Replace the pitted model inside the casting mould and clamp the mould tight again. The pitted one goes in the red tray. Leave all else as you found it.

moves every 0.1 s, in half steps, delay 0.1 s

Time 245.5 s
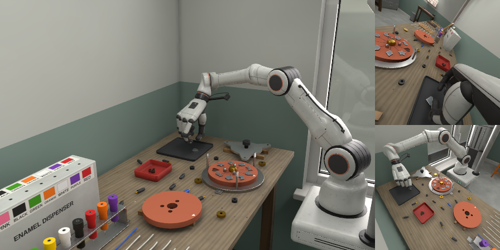C518 R506645624496600495427494432015t525541655i524592657m509562605r486557594l470555585e593563575

R499496498501568502500
R501498497503566501500
R501500497504566502500
R498500497504568502500
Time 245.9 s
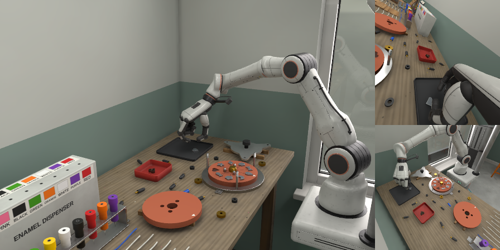C518 R506645624495600497403494475015t525541655i524592657m509562605r486557594l470555585e602550563

R498500497503568501500
R499500498503564501500
R501500497503558501500
R501500497504552500500
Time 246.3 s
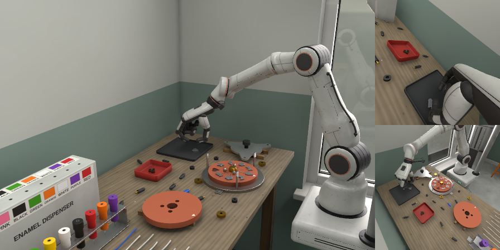C518 R505646623494600500403494522015t525541655i524592657m509562605r486557594l470555585e607543552

R499500498504544500500
R499500498503536501500
R499500498502532499500
R501500497503532498500
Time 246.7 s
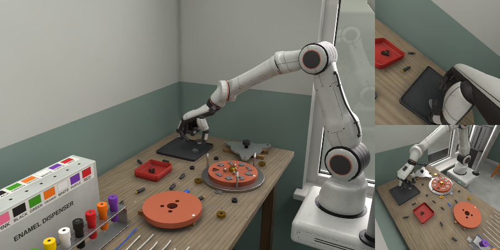C518 R505646623494600502413494549015t525541655i524592657m509562605r486557594l470555585e609541547

R500498500503532498500
R499498498502528499500
R500500500502528499500
R499500498502528499500
